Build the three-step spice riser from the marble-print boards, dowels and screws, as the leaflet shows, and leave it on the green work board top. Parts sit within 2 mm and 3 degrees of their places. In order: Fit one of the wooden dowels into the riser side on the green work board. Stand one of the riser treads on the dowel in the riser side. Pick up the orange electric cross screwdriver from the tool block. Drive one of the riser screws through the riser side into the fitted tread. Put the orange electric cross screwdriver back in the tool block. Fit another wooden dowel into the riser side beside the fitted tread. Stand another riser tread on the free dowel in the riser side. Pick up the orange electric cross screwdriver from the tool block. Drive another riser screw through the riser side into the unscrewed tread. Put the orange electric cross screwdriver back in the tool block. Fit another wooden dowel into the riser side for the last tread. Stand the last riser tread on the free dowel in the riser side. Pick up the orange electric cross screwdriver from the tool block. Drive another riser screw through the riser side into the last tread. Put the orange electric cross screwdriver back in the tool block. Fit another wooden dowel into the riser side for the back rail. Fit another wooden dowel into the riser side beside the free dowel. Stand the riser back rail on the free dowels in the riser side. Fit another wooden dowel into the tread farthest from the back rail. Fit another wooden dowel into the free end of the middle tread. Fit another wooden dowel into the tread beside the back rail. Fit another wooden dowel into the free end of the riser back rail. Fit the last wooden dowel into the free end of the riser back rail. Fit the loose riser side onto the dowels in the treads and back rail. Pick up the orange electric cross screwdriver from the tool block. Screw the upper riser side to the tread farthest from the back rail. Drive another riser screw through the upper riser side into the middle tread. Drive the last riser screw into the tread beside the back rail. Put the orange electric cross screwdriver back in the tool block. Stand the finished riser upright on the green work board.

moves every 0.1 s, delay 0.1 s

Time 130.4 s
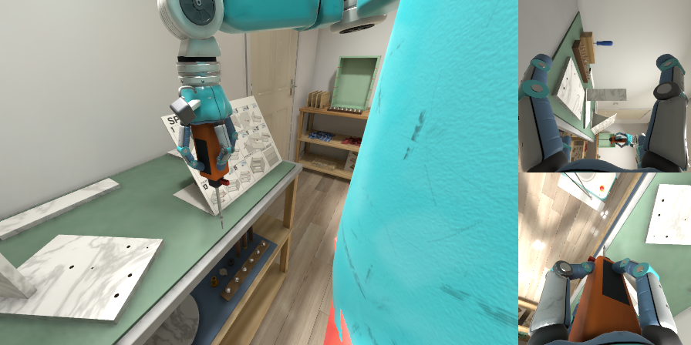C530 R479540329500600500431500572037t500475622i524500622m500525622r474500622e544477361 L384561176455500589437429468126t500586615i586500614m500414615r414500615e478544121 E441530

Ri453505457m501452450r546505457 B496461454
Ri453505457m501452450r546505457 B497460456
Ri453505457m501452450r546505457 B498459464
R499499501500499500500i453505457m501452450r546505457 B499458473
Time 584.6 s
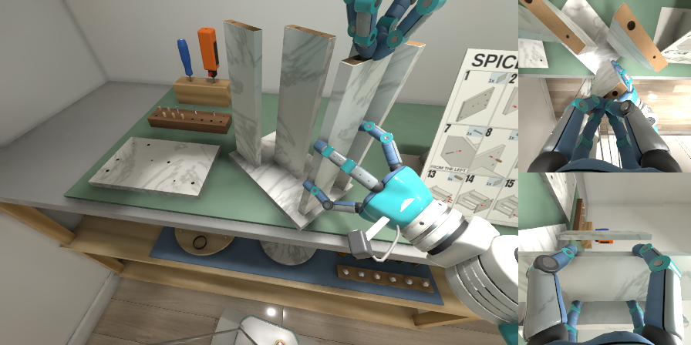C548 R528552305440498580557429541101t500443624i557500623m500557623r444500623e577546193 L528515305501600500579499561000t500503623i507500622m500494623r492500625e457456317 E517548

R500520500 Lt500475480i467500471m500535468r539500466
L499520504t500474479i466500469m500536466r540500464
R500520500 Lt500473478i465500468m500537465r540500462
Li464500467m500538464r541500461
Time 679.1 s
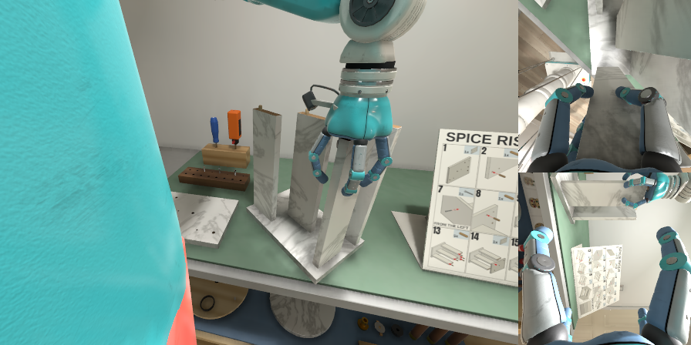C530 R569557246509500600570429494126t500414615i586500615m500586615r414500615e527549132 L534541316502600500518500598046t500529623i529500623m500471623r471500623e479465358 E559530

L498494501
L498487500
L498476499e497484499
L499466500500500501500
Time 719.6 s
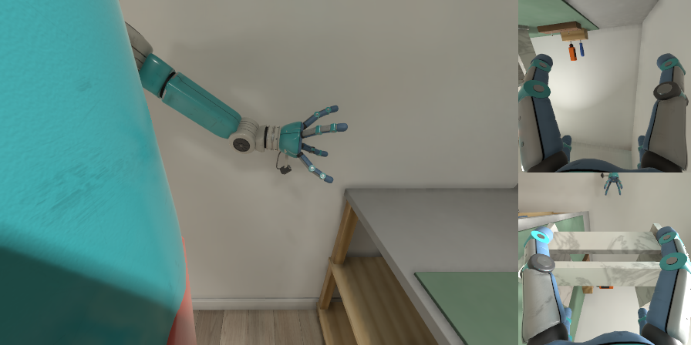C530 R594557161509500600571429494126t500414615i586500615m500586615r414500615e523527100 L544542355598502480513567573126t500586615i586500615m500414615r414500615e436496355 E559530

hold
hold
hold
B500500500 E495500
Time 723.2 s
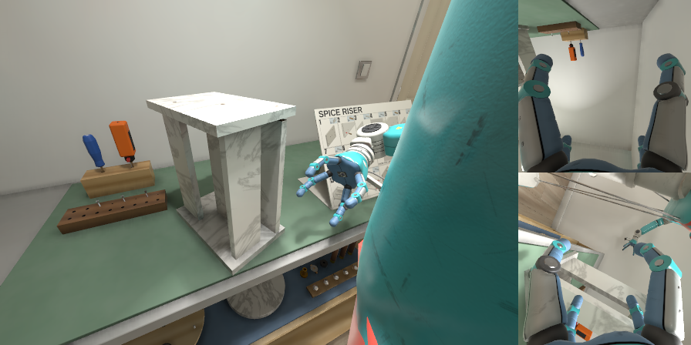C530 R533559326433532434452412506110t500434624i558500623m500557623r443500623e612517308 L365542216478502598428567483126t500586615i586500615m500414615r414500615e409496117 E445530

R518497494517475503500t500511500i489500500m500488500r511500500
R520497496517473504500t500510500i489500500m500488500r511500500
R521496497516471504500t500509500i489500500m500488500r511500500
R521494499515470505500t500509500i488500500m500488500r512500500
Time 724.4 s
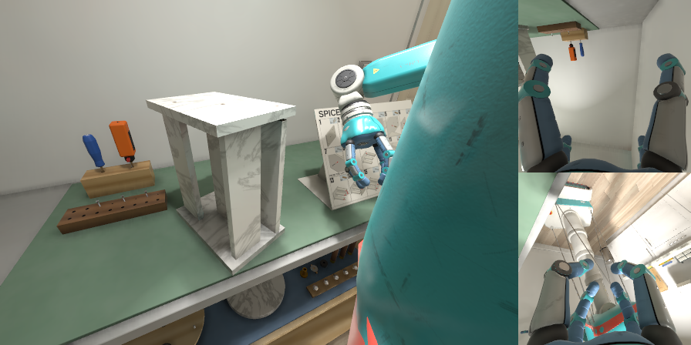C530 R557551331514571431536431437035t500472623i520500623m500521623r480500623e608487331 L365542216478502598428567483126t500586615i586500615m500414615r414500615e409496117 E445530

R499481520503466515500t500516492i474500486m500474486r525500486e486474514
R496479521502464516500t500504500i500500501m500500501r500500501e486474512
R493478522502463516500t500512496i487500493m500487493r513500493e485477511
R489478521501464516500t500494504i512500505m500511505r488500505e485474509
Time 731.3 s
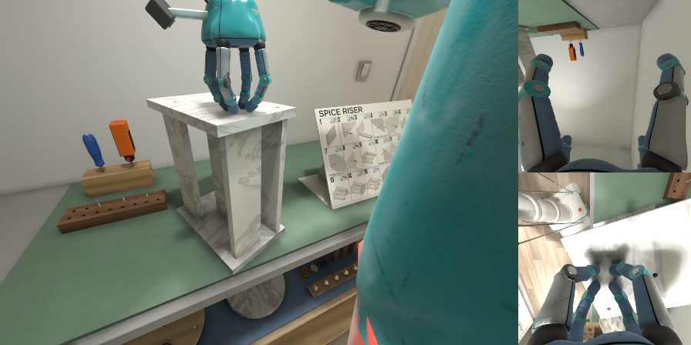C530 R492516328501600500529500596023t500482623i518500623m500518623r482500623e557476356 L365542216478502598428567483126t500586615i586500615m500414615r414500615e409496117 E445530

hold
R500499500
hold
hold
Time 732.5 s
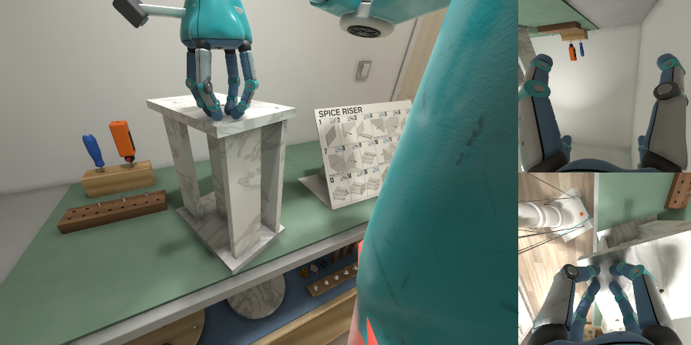C530 R488516322500600500529500596022t500483623i518500622m500518622r482500623e550478357 L365542216478502598428567483126t500586615i586500615m500414615r414500615e409496117 E445530

R500511498m500500501
Rr498500501
Rt500496502i502500502r498500502
Rm500501502
Rt500495502r497500502
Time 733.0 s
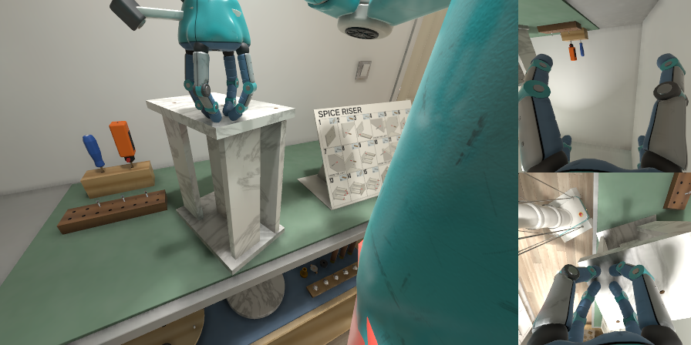C530 R487517322499600501529499596021t500484622i517500622m500518622r483500622e549479357 L365542216478502598428567483126t500586615i586500615m500414615r414500615e409496117 E445530

R500511498i503500502
R500513498t500494502m500501502
R500515498
R500517498r496500502
R500518499i504500503m500501503r496500503
R500518499498499499500t500494503
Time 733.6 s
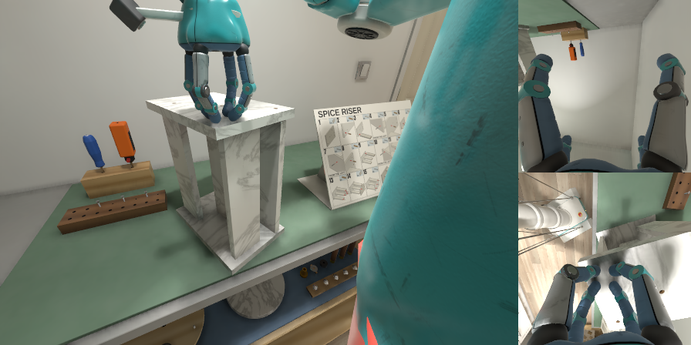C530 R487517322499600502529499596022t500483622i517500622m500518622r483500622e549479357 L365542216478502598428567483126t500586615i586500615m500414615r414500615e408496117 E445530

Rr495500503
Rt500494503i505500503m500502503
Rt500493503
R500517499
R500509499i506500503r494500503
R500500499m500503503e500495500
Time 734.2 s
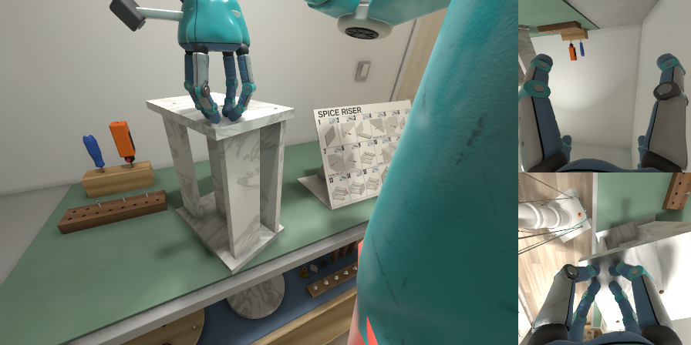C530 R487517322499600501529499596022t500482623i517500623m500518623r483500623e549479357 L365542216478502598428567483126t500586615i586500615m500414615r414500615e409496117 E445530

R499497499e502489501
R497496502t500498500i505500501e502490501
R492494510498500500500t500504498r502500499
R484493518t500505498i498500498m500499498r504500498
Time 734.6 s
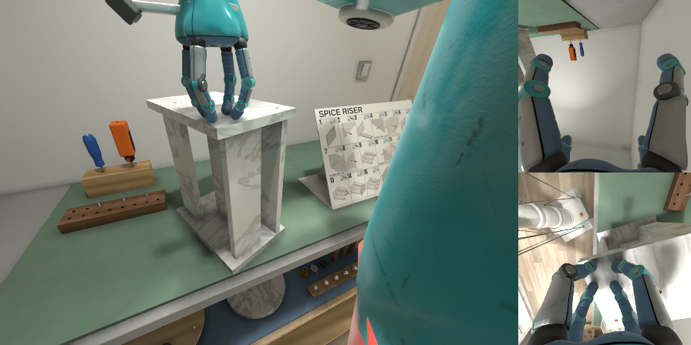C530 R486515322500600500529500596031t500476625i523500625m500520625r477500625e549475357 L365542216478502598428567483126t500586615i586500615m500414615r414500615e409496117 E445530

R475495526i496500498
R469497531
R467498533500500500500e480492499
R467499534e478491498
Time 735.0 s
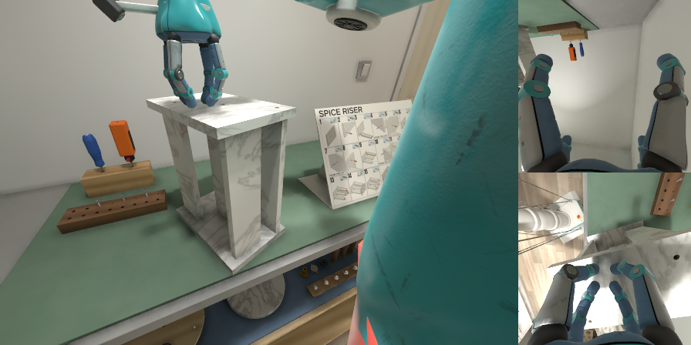C530 R475514334501600498529502596025t500481624i520500624m500519623r481500624e544476357 L365542216478502598428567483126t500586615i586500615m500414615r414500615e409496117 E445530

R465498536e475497497
R464499537
R466500535
R471501529
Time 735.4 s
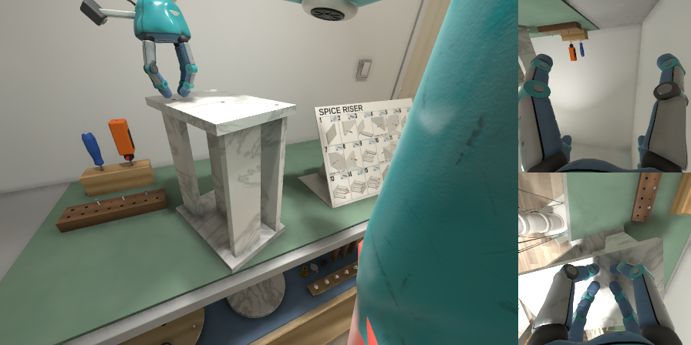C530 R460513349501600498529502596025t500481624i519500623m500519623r481500623e532472355 L365541216478502598428567483126t500586615i586500615m500414615r414500615e409495116 E445530

R480503521
R487505514
R494508507
R499509501
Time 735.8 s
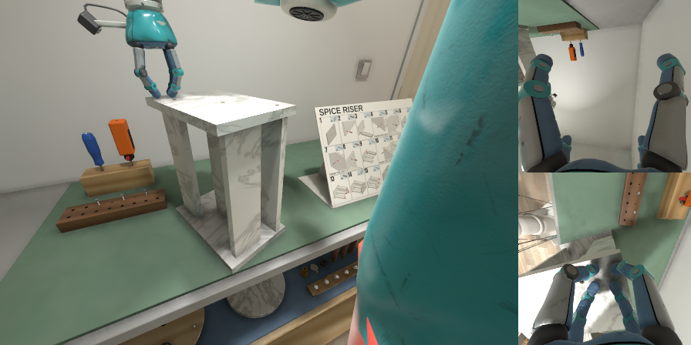C530 R451515358501600498529502596024t500481624i519500623m500518623r481500623e523473353 L365541216478502598428567483126t500586615i586500615m500414615r414500615e409495117 E445530

R501510500
R501510500
R501510500
hold
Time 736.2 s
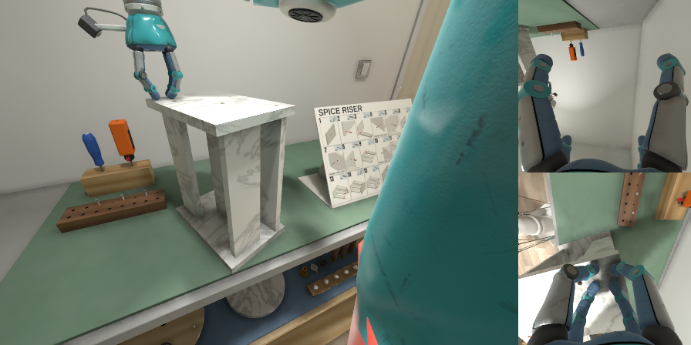C530 R451515358500600499528501596024t500481623i518500623m500518622r481500623e522473353 L365541216478502598428567483126t500586615i586500615m500414615r414500615e409496117 E445530

Rt500501499
hold
R501510500i501500501m500502502
R501513500
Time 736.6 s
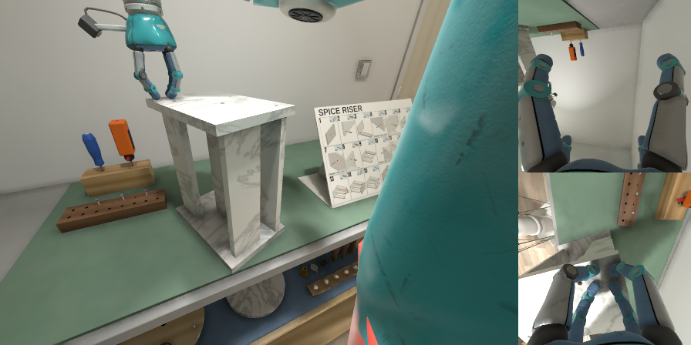C530 R451515358501600499529501596023t500482623i518500623m500518622r481500623e522473353 L365541216478502598428567483126t500586615i586500615m500414615r414500615e409496117 E445530

R501516500t500500501
R501518500
R501520500i502500501m500503502
R501521500
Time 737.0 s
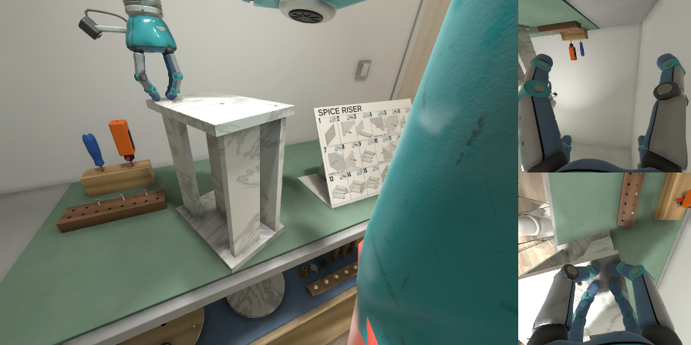C530 R450516359500600499529501596023t500482623i518500623m500518622r481500622e522474353 L365541216478502598428567483126t500586615i586500615m500414615r414500615e408496117 E445530

Rt500499500
Rm500503503r500500502
hold
Ri502500502
R501522500t500499501m500504503
R501524500
hold
Ri503500502r500500503
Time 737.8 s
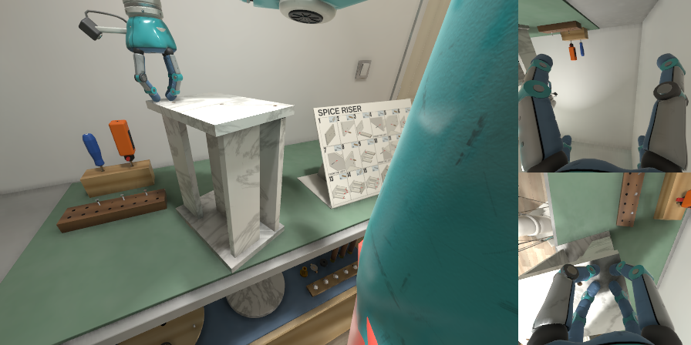C530 R450516359500600500529500596023t500482623i518500623m500518622r482500622e521474353 L365541216478502598428567483126t500586615i586500615m500414615r414500615e408496117 E445530

hold
Rt500498501m500505504
R501522501r499500503
R501513500
R501505500
R501503500t500500499i503500501m500506503r498500502
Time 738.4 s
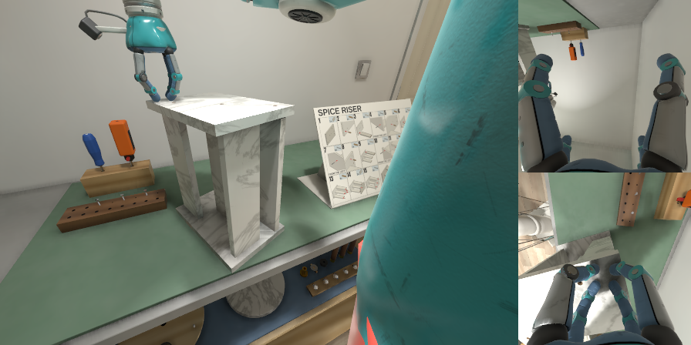C530 R450516359501600499528500596024t500481624i518500624m500517623r482500623e521474353 L365541216478502598428567483126t500586615i586500615m500414615r414500615e409496117 E445530

Rt500501499
Ri502500500
Rr498500500
Ri499500499m500507501r497500500
R502502500i498500499
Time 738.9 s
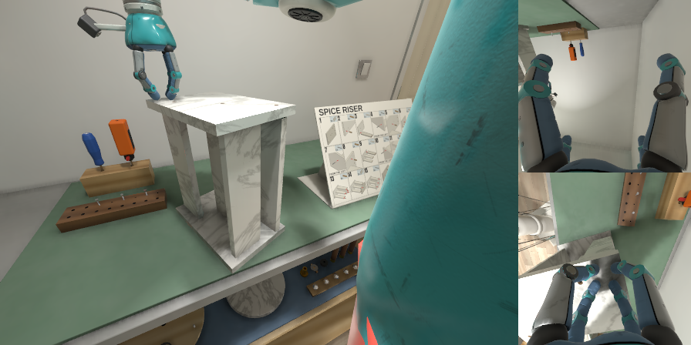C530 R451516358501600499528501596023t500481623i521500624m500518624r482500624e522473353 L365541216478502598428567483126t500586615i586500615m500414615r414500615e409495117 E445530

R504500499r497500500
R512497497
R521495493r500500499
R533495488m500501500r501500499
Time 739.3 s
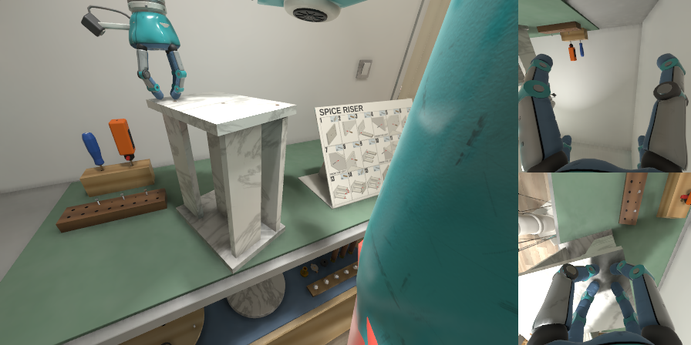C530 R454515357501600498529501596029t500481623i519500623m500523625r480500624e524473353 L365541216478502598428567483126t500586615i586500615m500414615r414500615e409495116 E445530

R543496484m500496498
R548497483r501500500
R547498483m500496499
R546499483
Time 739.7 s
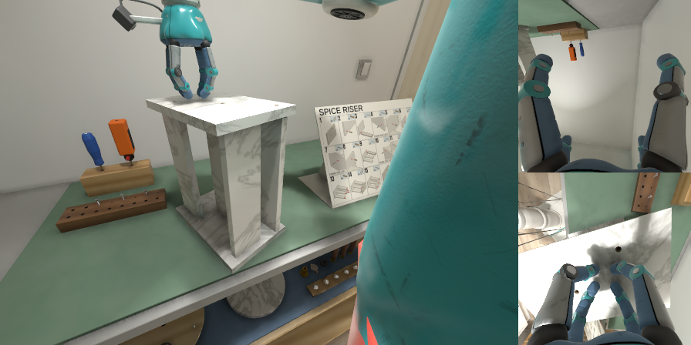C530 R472514351501600498529501596026t500481623i519500623m500521623r481500623e541472357 L365541216478502598428567483126t500586615i586500615m500414615r414500615e409495117 E445530

R546499483
R546499484m500499500
R543500485
R535502487
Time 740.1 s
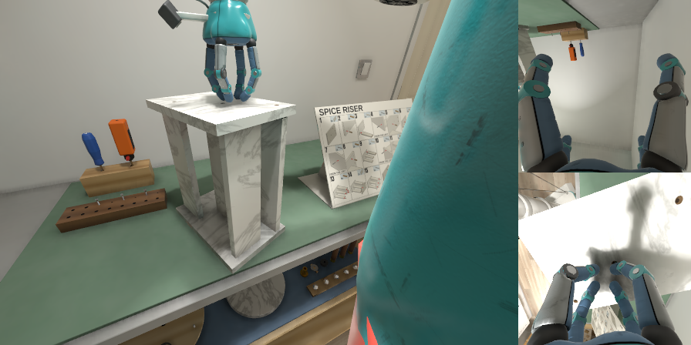C530 R492514344501600498529501596025t500481623i519500623m500519623r481500623e561468356 L365541216478502598428567483126t500586615i586500615m500414615r414500615e409495117 E445530

R526505490
R515507495
R507508498
R503510499
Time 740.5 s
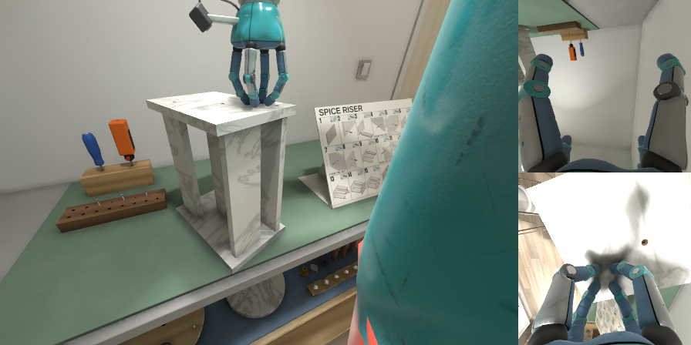C530 R501516341500600499529501596023t500481623i519500623m500517622r483500622e573463353 L365541216478502598428567483126t500586615i586500615m500414615r414500615e409495117 E445530

R502511499i499500500m500502501r497500501
hold
Rt500500501
Ri499500501m500503502r496500502
hold
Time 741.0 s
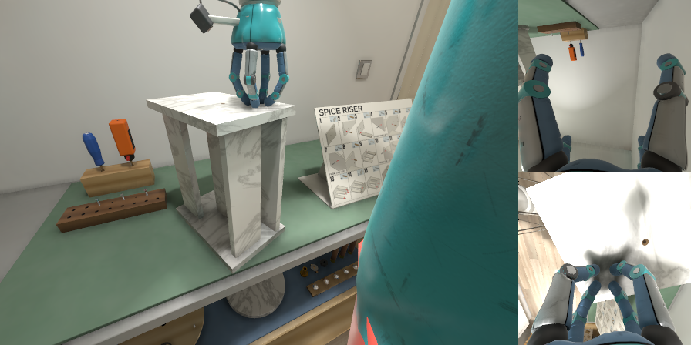C530 R501516341500600499529501596023t500482623i518500622m500518622r483500622e573463353 L365541216478502598428567483126t500586615i586500615m500414615r414500615e409496117 E445530

hold
R503513500r495500502
R503515500m500503502
R503518500
R502520500499500498500m500503503r494500503
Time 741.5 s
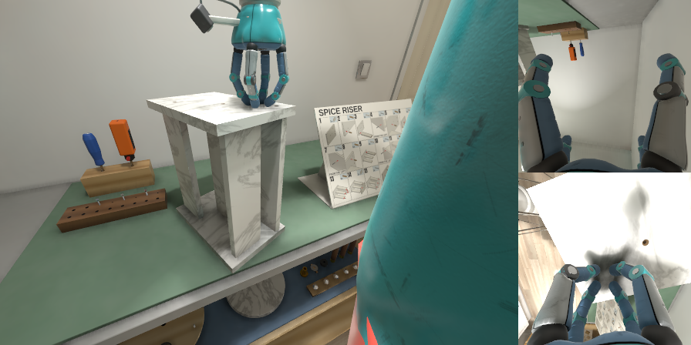C530 R501516341499600499529501596023t500482623i518500623m500518622r483500622e573463353 L365541216478502598428567483126t500586615i586500615m500414615r414500615e409496117 E445530

Ri501500501
hold
Rr493500503
Rt500498502i502500502
R502518500r492500504 L501498502
R503509500m500504504 L505499499
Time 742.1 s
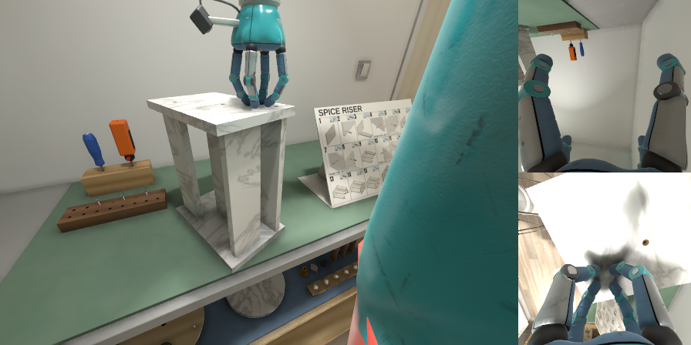C530 R501516341499600500529501596023t500482623i518500623m500518622r483500622e573463353 L365541216478502598428567483126t500586615i586500615m500414615r414500615e409496117 E445530

R503498500t500493502i507500502m500509504r487500504 L510499494
R503489500t500482501i518500501m500520502r477500502 L520498487
R502482500499500499500t500478499i524500499m500531499r468500498 L528497480
R501477499t500485499i517500499m500518498r485500498 L532498477
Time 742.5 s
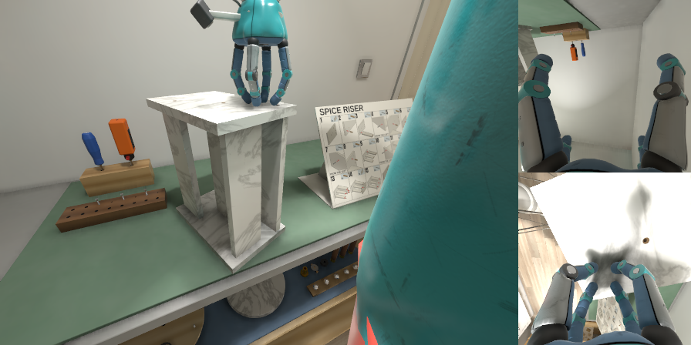C530 R502514340501600498529502596036t500475625i524500625m500525626r473500626e573462352 L370541213478502598428567483126t500586615i586500615m500414615r414500615e412494113 E445530

R500477499499499499500t500493499i509500499m500507498r496500498 L529499479
R500485500m500498499r504500499 L522500484
L515499490
L508499495
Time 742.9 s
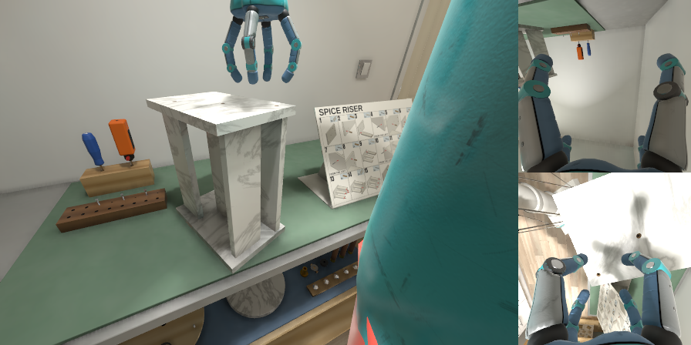C530 R502506340502600497528502596068t500460624i540500624m500541624r458500623e572460352 L382541204478502598428567482126t500586615i586500615m500414615r414500615e417489106 E445530

L503499498
hold
R500499500
B500500501
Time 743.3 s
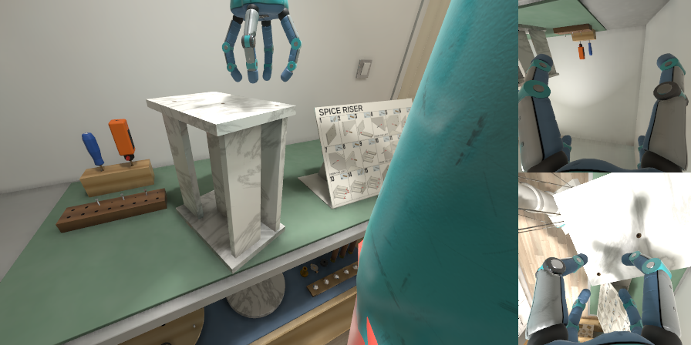C530 R502506340502600497528502596066t500460624i540500623m500540623r460500623e572460352 L384541203478502598428567483126t500586615i586500615m500414615r414500615e418488105 E445530

B500500509
B500500525
R500499499 B500500543
L501499498 B500501556
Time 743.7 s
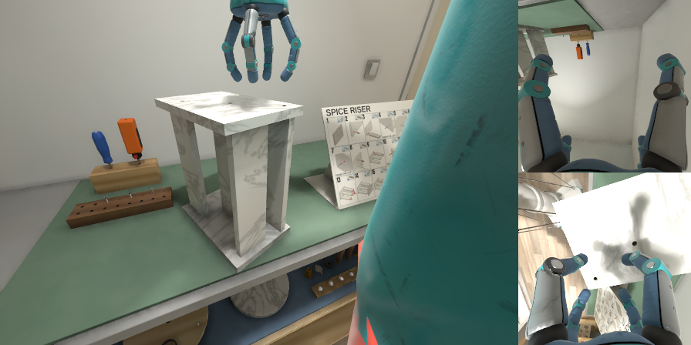C530 R502506340502600497528502596066t500460624i540500623m500540623r460500623e574460351 L383541203478502598428567483126t500586615i586500615m500414615r414500615e416489106 E445530

B500502564
R498500500 L499500499 B500503568
B500505566
R500499500 B500506558
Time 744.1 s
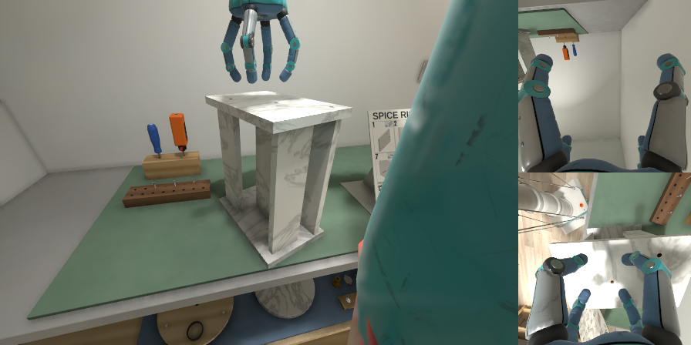C530 R501506340502600497528502596066t500460624i540500623m500540623r460500623e575460351 L383541202478502598428567483126t500586615i586500615m500414615r414500615e415488107 E445530

B500508543
R501499500 B499509526
L501498501 B500510512
R503499500 L501498502 B503511514
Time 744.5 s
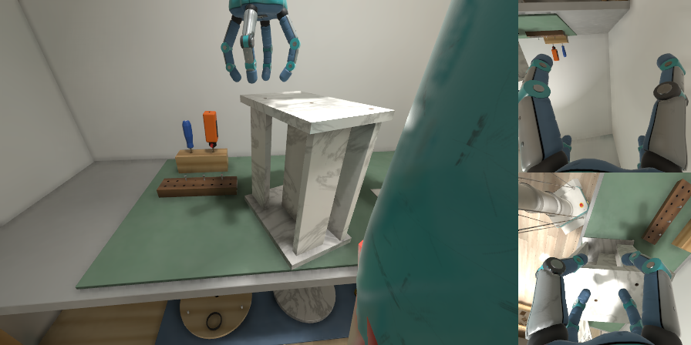C530 R501506340503600497528502596066t500460624i540500623m500540623r460500623e572460352 L383541202478502598428567483126t500586615i586500615m500414615r414500615e418488105 E445530

B508511522
R498499499 L499500499 B512512530
B516512537
B519512542
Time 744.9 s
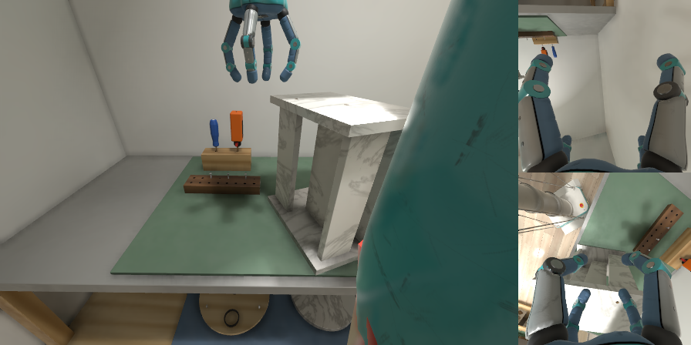C530 R501506340502600497528502596066t500460624i540500623m500540623r460500623e575460351 L383541203478502598428567483126t500586615i586500615m500414615r414500615e417489106 E445530

B522513549
B523514551
L499500499 B524516555
B523516554
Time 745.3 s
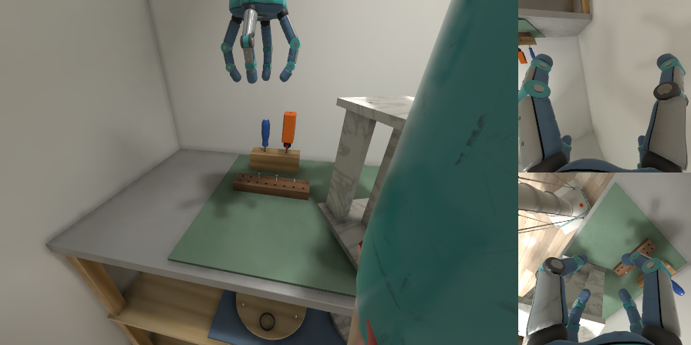C530 R501506340502600497528502596066t500460624i540500623m500540623r460500623e576460350 L383541203478502598428567483126t500586615i586500615m500414615r414500615e416489107 E445530

B521518548
B518520538
B514521528
L500499500 B510522516
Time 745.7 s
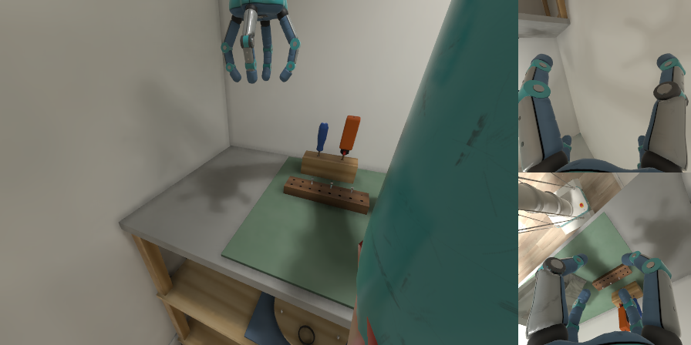C530 R501506340502600497528502596066t500460624i540500623m500540623r460500623e575460350 L383541202478502598428567483126t500586615i586500615m500414615r414500615e417488106 E445530

B505524502
R502499500 L501498501
hold
hold
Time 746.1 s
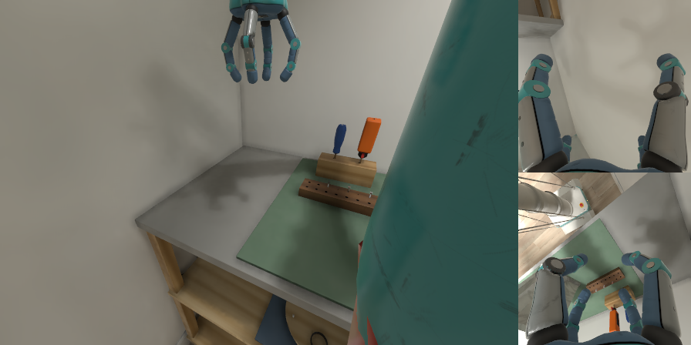C530 R502506340503600497528502596066t500460624i540500623m500540623r460500623e571460353 L383541203478502598428567483126t500586615i586500615m500414615r414500615e420488104 E445530

hold
hold
L499499500
hold
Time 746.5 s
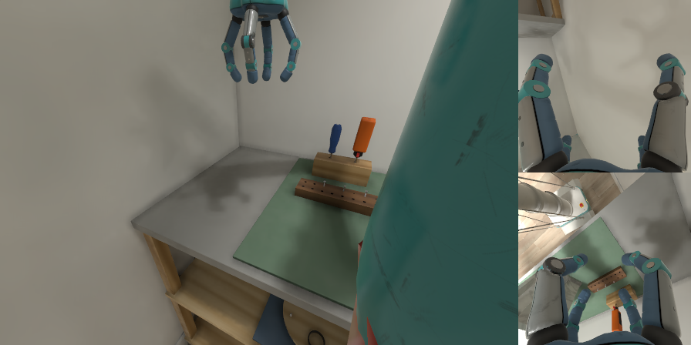C530 R501506340502600497528502596066t500460624i540500623m500540623r460500623e572460352 L383541203478502598428567483126t500586615i586500615m500414615r414500615e418489105 E445530

hold
hold
hold
R505500503 B500500500
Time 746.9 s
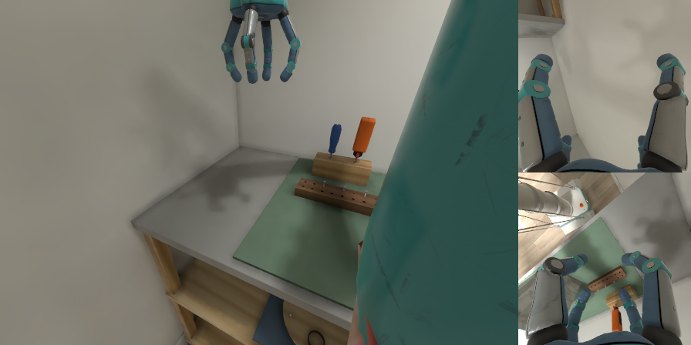C530 R501506340502600497528502596066t500460624i540500623m500540623r460500623e572460352 L383541203478502598428567483126t500586615i586500615m500414615r414500615e418488105 E445530

R512502508500501500500
R522505517
R533507523501502501500
R540508526502503501500 L503498497
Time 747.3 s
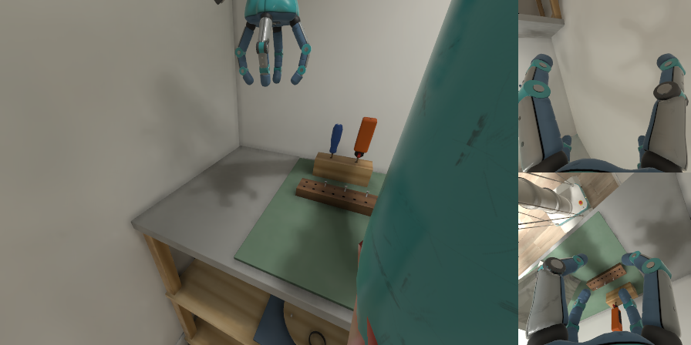C530 R508508345502600497529503596066t500460624i540500623m500540623r460500623e578457349 L383541203478502598428567483126t500586615i586500615m500414615r414500615e418488105 E445530

R540510529
R539511531500502500500
R540511531501503500500 L499499501
R544511532501503500500
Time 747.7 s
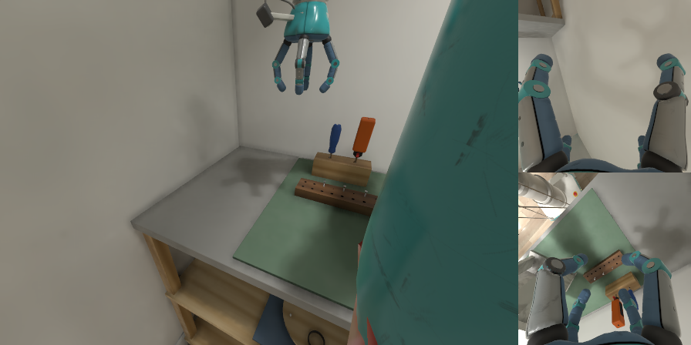C530 R525513358502600497533502594066t500460624i540500623m500540623r460500623e591445338 L383541202478502598428567483126t500586615i586500615m500414615r414500615e418488105 E445530

R547511532501503500500 L502498500
R545511532501503500500
R541510531501503500500
R542511533501503500500
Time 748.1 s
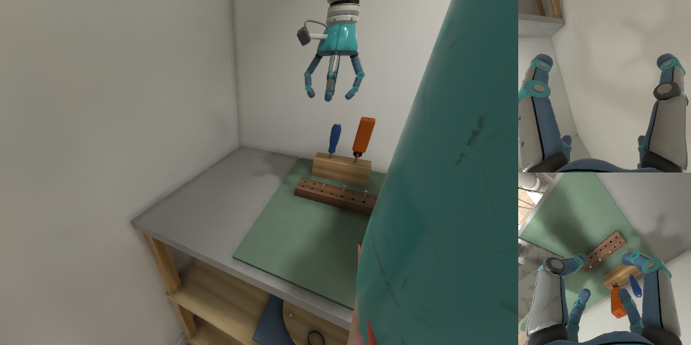C530 R544518372501600498537501593066t500460624i540500623m500540623r460500623e595437330 L383541203478502598428567483126t500586615i586500615m500414615r414500615e418488105 E445530

R545512533501503500500 L500499500
R544511531501502500500
R542510530501502500500
R541510531501503500500
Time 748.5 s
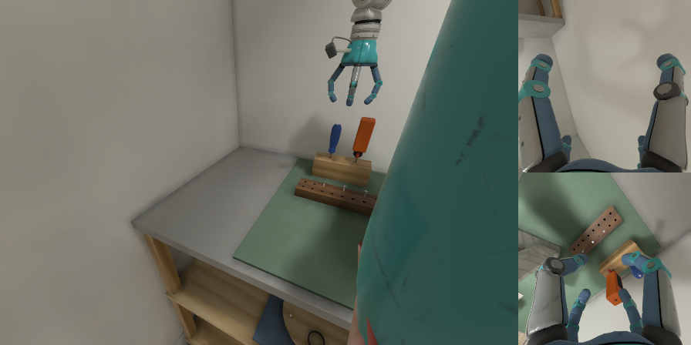C530 R563524386501600499541501591066t500460624i540500623m500540623r460500623e596437329 L383541203478502598428567483126t500586615i586500615m500414615r414500615e418489105 E445530

R540511530501503500500
R539510528501502500500
R536509526501502500500
R526506518
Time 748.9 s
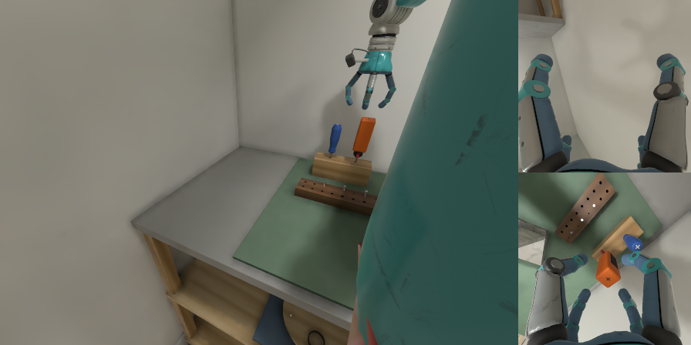C530 R580529398500600499545501590066t500460624i540500623m500540623r460500623e595443334 L383541203478502598428567483126t500586615i586500615m500414615r414500615e418489105 E445530

R516503511
R507501505
hold
hold
